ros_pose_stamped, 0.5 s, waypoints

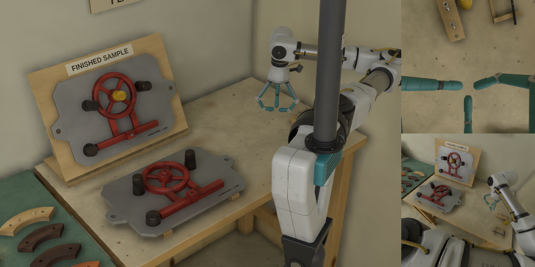R 343 -562 84, 1 1 -100, -39 92 1, 22, tips 0 -17 168, 15 9 168, -15 9 167. Base. Camera -320 1039 1141, 44 -71 -55, -86 -51 -2
pose: {position: {x: 0.3427, y: -0.5620, z: 0.0839}, orientation: {x: -0.197, y: 0.980, z: 0.004, w: 0.004}}
gripper: {position: 0.0218}
thumb: {thumb_x: 0.0000, thumb_y: -0.0171, thumb_z: 0.1678}
index: {index_x: 0.0150, index_y: 0.0089, index_z: 0.1677}
middle: {middle_x: -0.0150, middle_y: 0.0088, middle_z: 0.1674}
base: {forward: 0.0000, left: 0.0000, turn_left: 0.000}

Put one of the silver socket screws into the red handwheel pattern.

pose: {position: {x: 0.2996, y: -0.6723, z: 0.0458}, orientation: {x: -0.215, y: 0.977, z: -0.001, w: 0.004}}
gripper: {position: 0.0215}
index: {index_x: 0.0149, index_y: 0.0088, index_z: 0.1678}
middle: {middle_x: -0.0150, middle_y: 0.0082, middle_z: 0.1668}
